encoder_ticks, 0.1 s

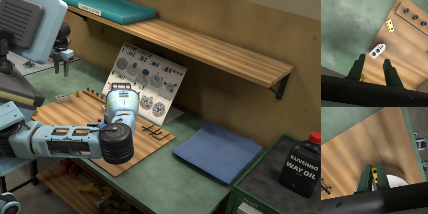R joints 136 52 -97 113 -80 91 -28, 472 -247 84, 0 -1 -100, -100 3 0, 11. L joints 138 53 -87 111 106 -102 88, 463 255 159, -1 0 -100, 47 -88 0, 41. Torso joints 351. Base. Camera -164 -1168 893, 58 64 -50, 78 -62 11
3591,2644,939,3336,1134,3080,1730,11,3614,2649,1060,3309,3251,890,3051,41,351,0,0,2048

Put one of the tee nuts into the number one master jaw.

3590,2633,942,3334,1137,3079,1738,0,3613,2650,1060,3309,3251,891,3050,41,351,0,0,2048
